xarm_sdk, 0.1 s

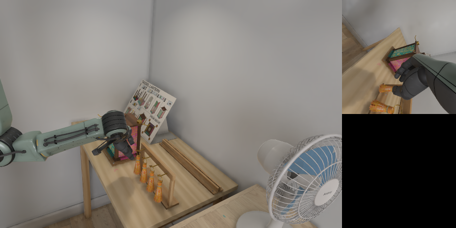R 510 54 137, 49 7 -87, -14 99 0, 23, tips 20 35 149, 30 78 150, 8 78 150, -13 48 80. Base. Camera 340 -715 660, 37 84 -39, 93 -36 10
arm.set_servo_cartesian([510.1, 53.8, 136.9, 179.9, 29.8, -172.1])
arm.set_gripper_position(173)
arm.move_thumb(19.5, 35.1, 148.7)
arm.move_index(30.3, 77.6, 150.3)
arm.move_middle(8.3, 77.7, 149.6)
arm.move_ring(-13.5, 48.3, 79.6)
base.move(0.0, 0.0, 0.0)

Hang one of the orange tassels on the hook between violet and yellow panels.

arm.set_servo_cartesian([521.7, 55.6, 116.9, 179.9, 30.0, -172.0])
arm.set_gripper_position(172)
arm.move_thumb(19.9, 35.0, 149.2)
arm.move_middle(8.3, 77.3, 149.9)
arm.move_ring(-13.5, 48.3, 79.7)
